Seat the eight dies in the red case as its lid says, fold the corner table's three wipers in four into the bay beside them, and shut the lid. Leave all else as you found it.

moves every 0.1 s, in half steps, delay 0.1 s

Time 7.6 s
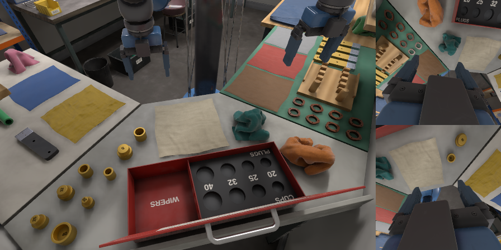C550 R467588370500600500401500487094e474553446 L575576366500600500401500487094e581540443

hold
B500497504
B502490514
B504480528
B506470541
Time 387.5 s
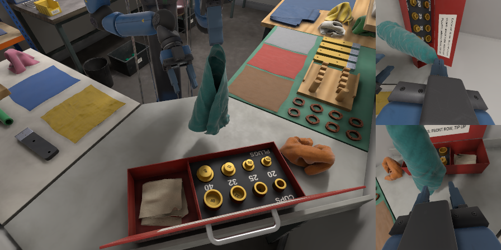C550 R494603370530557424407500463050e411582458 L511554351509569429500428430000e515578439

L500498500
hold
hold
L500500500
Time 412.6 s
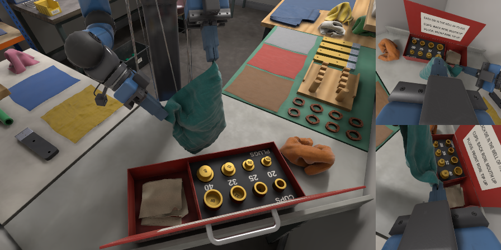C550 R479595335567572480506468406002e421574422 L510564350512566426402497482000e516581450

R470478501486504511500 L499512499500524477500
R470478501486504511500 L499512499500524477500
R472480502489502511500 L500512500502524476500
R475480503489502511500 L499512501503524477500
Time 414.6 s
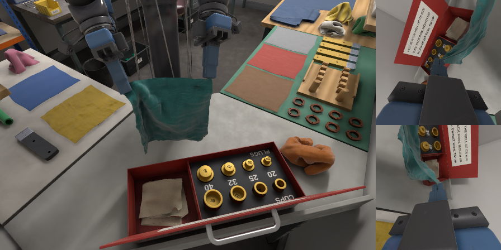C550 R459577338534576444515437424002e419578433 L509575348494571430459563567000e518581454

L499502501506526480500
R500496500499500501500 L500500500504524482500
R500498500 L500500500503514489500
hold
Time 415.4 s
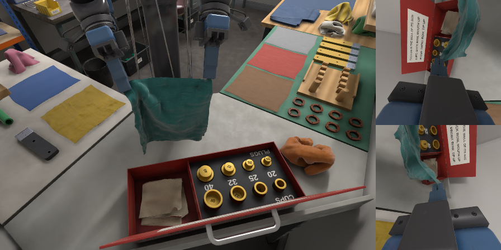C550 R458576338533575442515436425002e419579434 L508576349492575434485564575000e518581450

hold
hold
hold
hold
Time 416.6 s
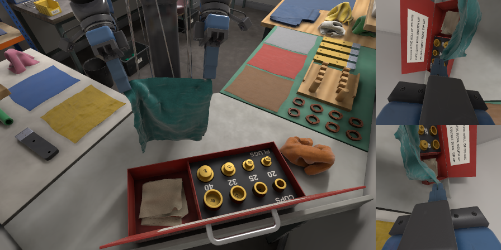C550 R458576338533575442515436425002e419579434 L508576348492575434485564575000e518581450

hold
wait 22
R501510496501500501500 L507510496
R506522489 L514520492503500500500
R509530486503500500500 L519528487
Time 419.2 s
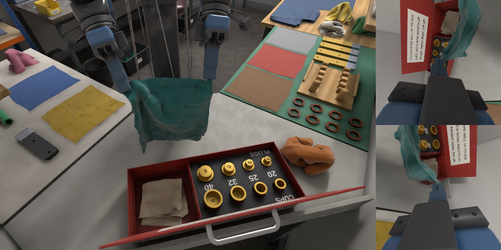C550 R458577338532575443515436425002e419579434 L509576348492575434485564575000e518581450

R510534485503500500500 L520532486503500500500
R507536487504500501500 L519534490504500501500
R503536494 L516534496503500500500
R500532506503500500500 L508534506503500500500
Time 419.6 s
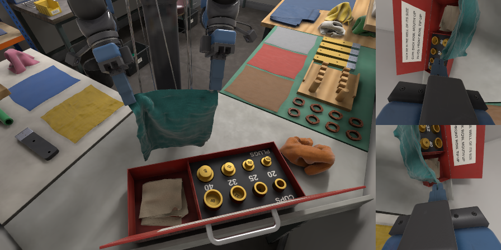C550 R460584335532577445516438423002e420578433 L513583345491577436485562577000e519581451

R496528516 L501530513503500500500
R490522524503500500500 L494522520503500500500
R484516530 L488516528503500500500
R484510532501500501500 L484512532
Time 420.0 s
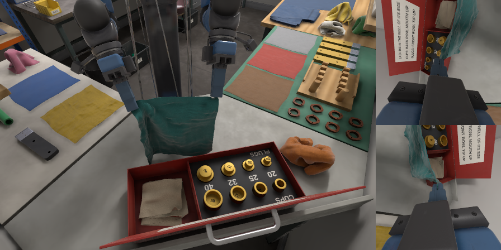C550 R459591337532578446515440422002e418580437 L514590348491578438485560578000e519581455

R483508534 L483510534
R483508537 L483508537501500501500
R484510538 L484508538
R485510537 L485510539
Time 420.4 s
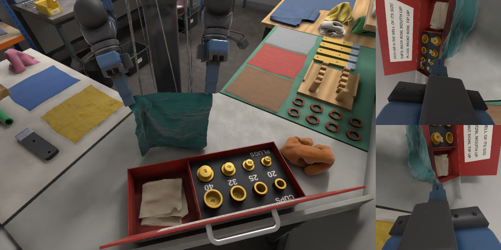C550 R456593345531579447516441421002e416581445 L510593355491579439484559579000e519582462

R485510537 L485510539
R485512539503498500500 L485512539
R487516541 L487516541
R491522542 L490522541503500500500
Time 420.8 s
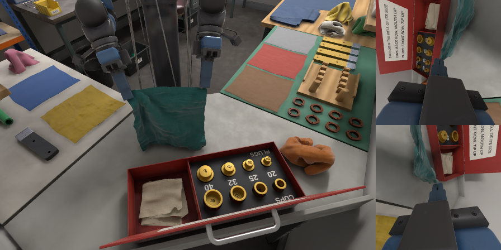C550 R453596353532579448516441421002e413582454 L507595364491579439484559579000e520582472

R492526544 L491524542
R491526542501500501500 L492526544
R492526541 L492528544503502500500
R494530540503500500500 L492530541504500501500
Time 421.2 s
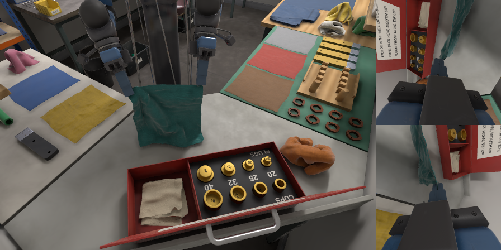C550 R450601363531580449517442420002e409582465 L505600373491580440484558580000e522580483

R494534537506500500500 L492534538504500501500
R494536537 L494538537504500501500
R495538535504500501500 L497538534506500500500
R495538532507500501500 L497538534507500501500
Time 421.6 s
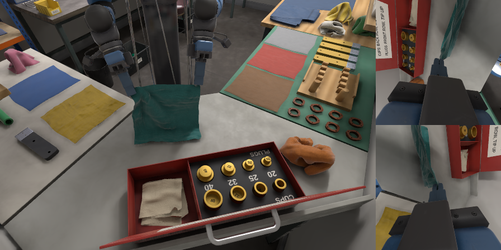C550 R449608371531581451516444419002e406580474 L503608382490581443484556582000e525578492

R495536530507500501500 L495536532507500501500
R495536527507500501500 L497536528507500501500
R497536525508500503500 L498536524507500501500
R497532523508500503500 L497532520507500501500
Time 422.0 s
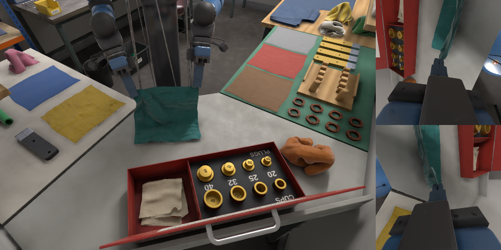C550 R448616378530584455517449416002e404579479 L503616389489584447483551584000e527576498

R497526517507500501500 L497526517507500501500
R498514510 L498516510
hold
R500500500 L499500501
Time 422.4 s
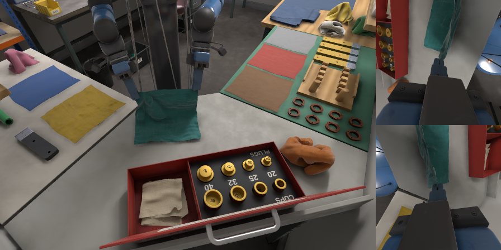C550 R448622382529586459517453413002e403578481 L502622392489586451483547586000e527575499

hold
hold
hold
hold
R500502492504502501500 L502500487504502501500
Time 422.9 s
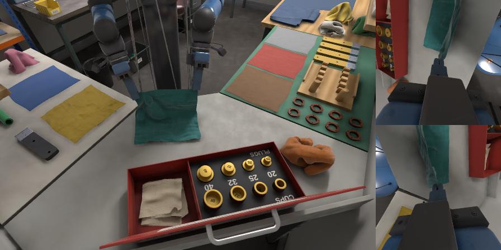C550 R448622382529586459517453413002e403578481 L502622393488586451483547587000e527575499

R500504480508502503500 L502502473508504503500
R499504470513504504500 L503506460513506504500
R499506467517506506500 L503508455516506504500
R500510469517506506500 L502508459516504504500
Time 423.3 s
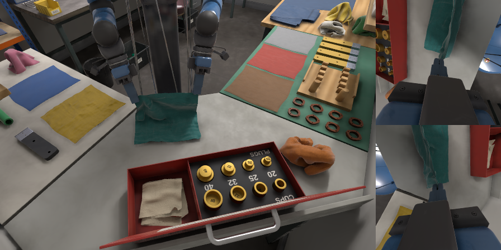C550 R448623377526590464516460410002e406580474 L503623386485589458485540590000e523578492

R500510475517504506500 L502510465516504504500
R499510479517504506500 L502510470517504503500
R500512480517504503500 L502510473518504504500
R500514480517502503500 L502512473517504506500
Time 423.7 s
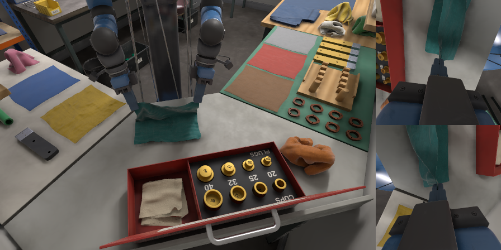C550 R448626371521595475514472405002e410582462 L503625379481593470487528595000e520581477

R500514480518502504500 L502512473517502503500
R500514480518504504500 L502514473517502503500
R499516482516504504500 L502516473517502503500
R500518483516502504500 L502520476517502503500
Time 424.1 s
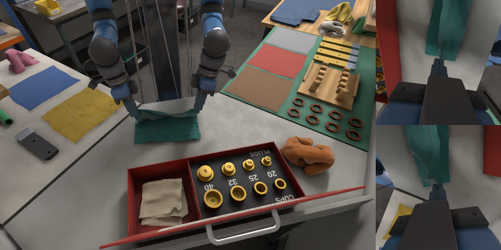C550 R448629367518598488512486402002e414582451 L503628373477596483488515598000e519582464

R499518484517502503500 L502520479517502503500
R499520484518502504500 L502520479517502503500
R499522484518502504500 L502522479517502503500
R500524483517502503500 L502524479517504503500
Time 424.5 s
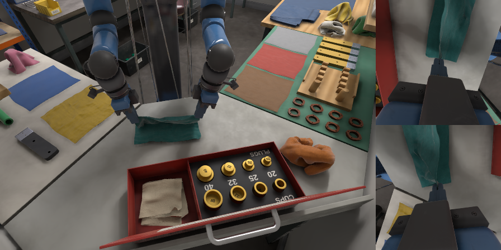C550 R447634363515599501511499401002e416580441 L504633368475597496489501599000e519581451

R500524486517502503500 L500524477517502503500
R500528486517502503500 L500530480517502503500
R500534486517502503500 L502534482517502503500
R500538486517502503500 L503538480517502503500
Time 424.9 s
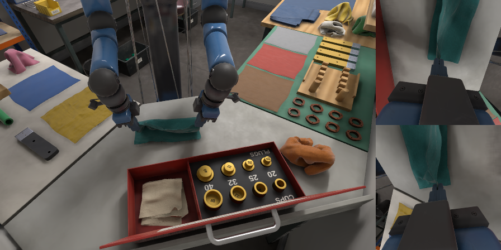C550 R447640360513598514510512401002e419578431 L504640363473596510492488599000e519578439

R500538486517502503500 L502538479517502503500
R499534487514502503500 L500534483513502502500
R499526490510502502500 L500526489510500502500
R500514497506502500500 L500514494506500500500
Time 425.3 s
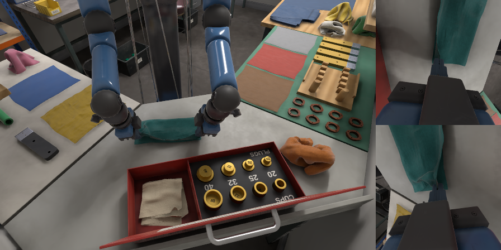C550 R447648357512596525508524403002e421573419 L504648359471593521493476597000e520573425

hold
hold
hold
hold
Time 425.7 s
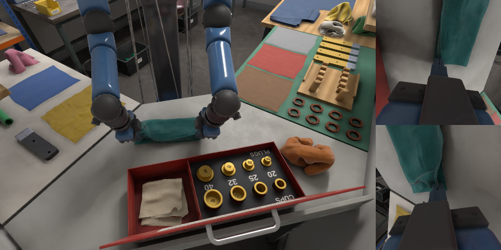C550 R447649357512596526507526404002e422572416 L504649359471593522493475596000e520571422

hold
hold
hold
R496498499
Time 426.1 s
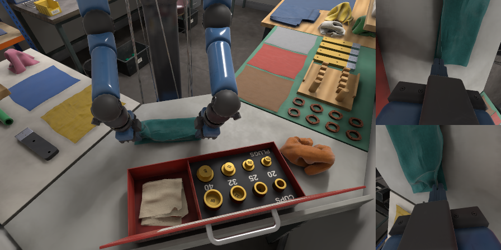C550 R447649357512596526507526404002e422572416 L504649358471593522493475596000e520571422

R490498496 L501498501
R487500496 L503500500
R489500497500500500510 L504500499500500500512
R492498497 L504498499
